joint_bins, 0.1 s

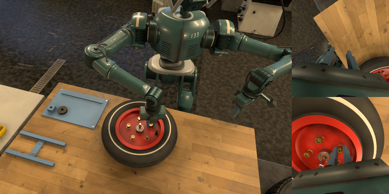R joints 97 30 -105 99 -85 77 -123, 456 -106 82, -1 0 -100, -18 98 0, 17. L joints 101 61 -88 111 -81 98 90, 418 269 195, 0 -1 -100, 63 -78 1, 39. Torso joints 399. Base. Camera 981 -126 894, -65 -2 -76, -8 100 5

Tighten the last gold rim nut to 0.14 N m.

128 128 128 128 128 127 172 30 128 128 128 128 128 128 128 91 128 128 128 128
